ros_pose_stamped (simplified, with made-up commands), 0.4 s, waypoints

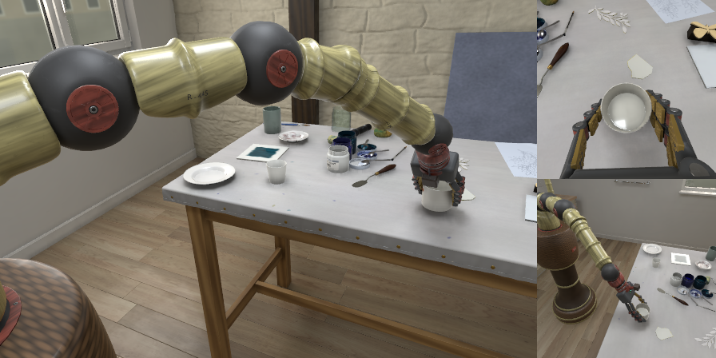R 909 -466 54, 64 -9 -77, -13 -99 1, 73. Camera -60 -502 537, 79 43 -43, 45 -89 -6
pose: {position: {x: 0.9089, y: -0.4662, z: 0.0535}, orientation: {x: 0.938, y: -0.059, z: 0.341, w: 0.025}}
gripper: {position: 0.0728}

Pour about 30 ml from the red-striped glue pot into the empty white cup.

pose: {position: {x: 0.9099, y: -0.4057, z: 0.1248}, orientation: {x: 0.938, y: 0.041, z: 0.343, w: -0.010}}
gripper: {position: 0.0680}
